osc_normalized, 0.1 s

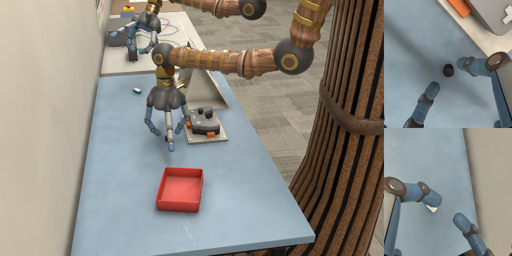R 702 -390 200, 36 45 -82, 76 -65 -2, 33, tips 0 -26 163, 146 0 157, 0 26 163, -146 0 157. L 546 2 40, 1 -1 -100, -99 -16 -1, 46, tips 0 33 179, 145 0 158, 1 -33 179, -145 0 158. Base. Camera 422 1212 740, 3 -87 -49, -100 -2 -2

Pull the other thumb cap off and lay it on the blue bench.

[0.000, 0.000, 0.000, 0.000, 0.000, 0.000, 0.66, 0.000, 0.000, 0.000, 0.000, 0.000, 0.000, 0.000, 0.000, 0.000, 0.000, 0.000, 0.000, -0.056, -0.050, 0.093, 0.000, 0.000, 0.000, 0.53, 0.000, 0.000, 0.000, 0.000, 0.000, 0.000, 0.000, 0.000, 0.000, 0.000, 0.000, 0.000, 0.000, 0.000, 0.000]
